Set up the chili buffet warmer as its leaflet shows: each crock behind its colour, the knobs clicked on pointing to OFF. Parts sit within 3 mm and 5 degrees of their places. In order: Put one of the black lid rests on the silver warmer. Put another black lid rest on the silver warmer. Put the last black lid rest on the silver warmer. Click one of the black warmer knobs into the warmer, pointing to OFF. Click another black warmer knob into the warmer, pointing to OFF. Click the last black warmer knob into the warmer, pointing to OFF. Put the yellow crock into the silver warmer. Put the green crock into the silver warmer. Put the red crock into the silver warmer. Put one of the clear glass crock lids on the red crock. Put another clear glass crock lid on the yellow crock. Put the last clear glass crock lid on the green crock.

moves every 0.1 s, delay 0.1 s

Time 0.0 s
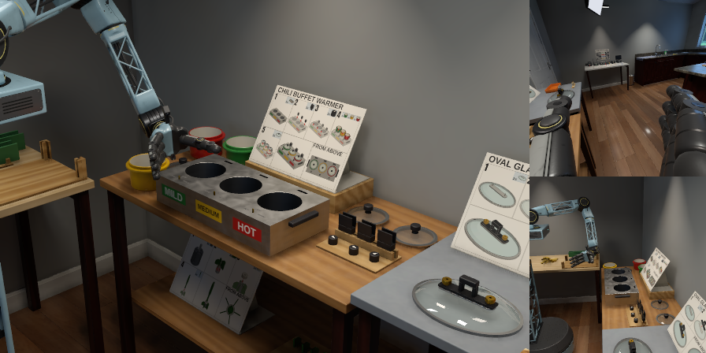C523 R444689718543507410410513458152t500408676i530590678m500590678r470590678e362583802

hold
Ri500503499r500503499
Ri500513494r500513494
Ri500520490r500520490
Ri500528483r500528483
Ri500522485r500522485
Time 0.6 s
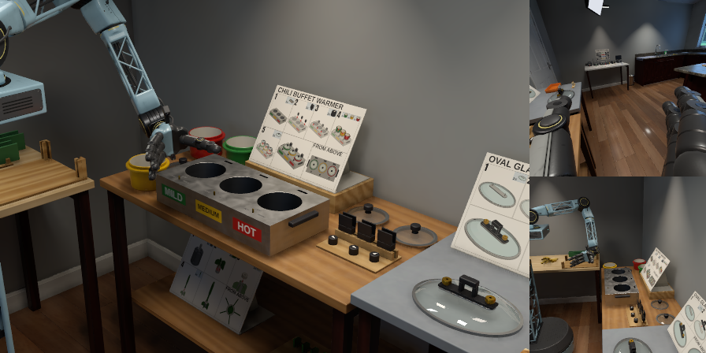C523 R444689718543507410410513458152t500408676i530605671m500590678r470605671e362583802

Ri500512491r500512491
Ri500506495r500506495
Ri500503497r500503497
hold
R500500501502500498500t500504500i500502498m500497500r500502498
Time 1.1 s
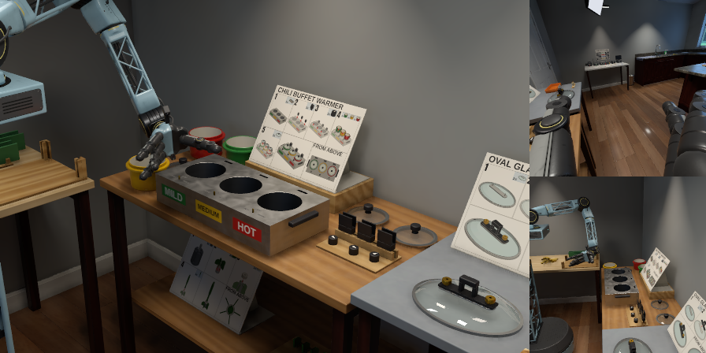C523 R444689718543507410410513458152t500407676i530623659m500590678r470623659e362583802

R500501503504500494500t500507500m500493500
R500501506508499488500t500510500m500490500
R500502510512499483500t500510500m500490500
R500503513518499477500t500510499m500490499
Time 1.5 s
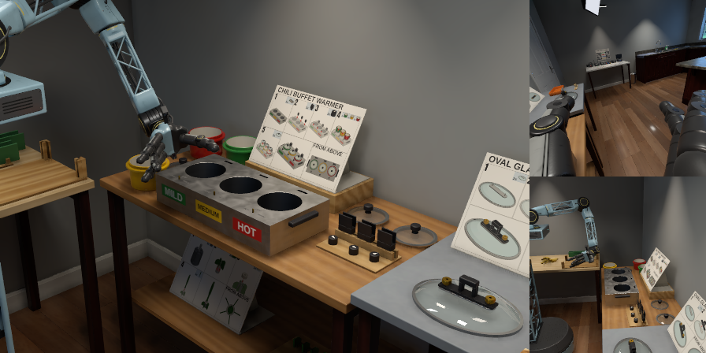C523 R444689719545508411412522458145t500414676i530622660m500583679r470622660e359583802

R499504517522500471500t500508499m500490499
R499504519526500467500t500507499m500489499
R499505521529501465500t500506500m500489500
R500505521531503465500t500507500m500489500e458508509
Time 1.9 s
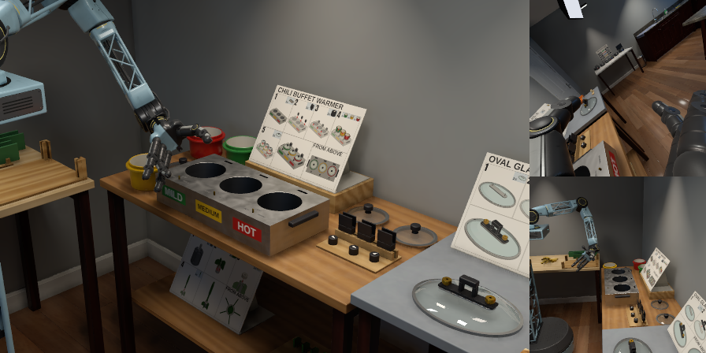C523 R444691726550516415429565471121t500425676i530622660m500570678r470622660e348584806

R500505521531504466500t500508500m500489500e458510508
R500505521532505467500t500508500m500489500
R500505521532506467500t500509500m500489500
R501505521533508468500t500509500m500488500
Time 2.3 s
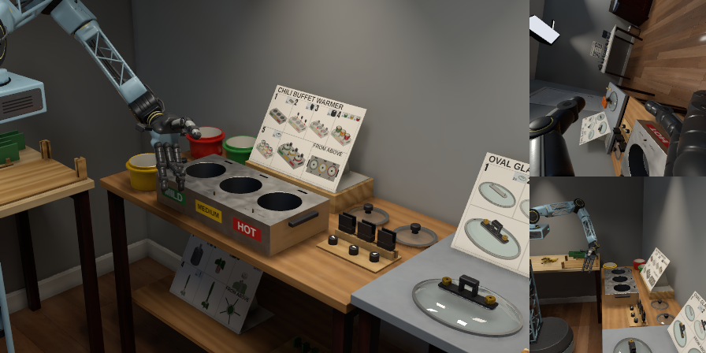C523 R444693734556526421470595510100t500433676i530622660m500556678r470622660e331588809

R500504521534509470500t500509500m500488500
R500504521534510471500t500509500m500488500
R500505521534511472500t500509500m500488500
R500505521534512473500t500509500m500489500
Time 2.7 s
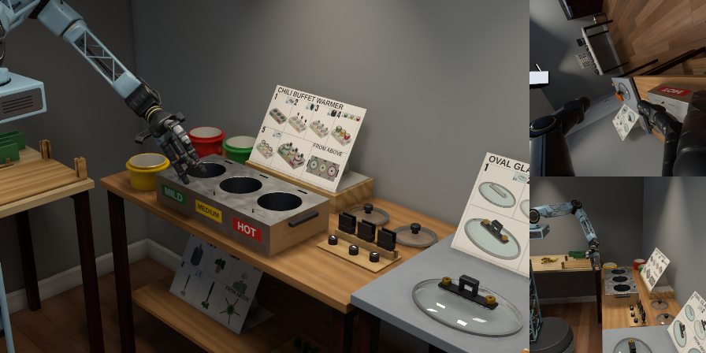C523 R444696743560536429515582555077t500442676i530622660m500542678r470622660e319592810

R500505521535513475500t500510500m500495500
R500505521535514476500t500510500m500496500
R501505521535515477500t500511500
R501506521535517478500t500512500
